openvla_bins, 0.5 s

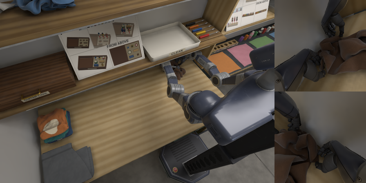R 399 -279 1429, -7 49 87, -55 -75 38, 24, tips 15 27 124, 21 66 125, 4 67 125, -13 67 122, -27 69 109. L 256 -214 1388, -2 42 91, -15 90 -42, 26, tips 15 -26 124, 21 -67 125, 4 -67 125, -13 -68 122, -28 -70 109. Base. Camera 1063, -1 -55 -84

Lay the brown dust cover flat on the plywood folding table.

128 129 130 128 128 128 64 128 128 128 128 128 128 128 128 128 128 128 128 128 128 128 128 129 130 128 128 128 69 128 128 128 128 128 128 128 128 128 128 128 128 128 128 128 128 128 128
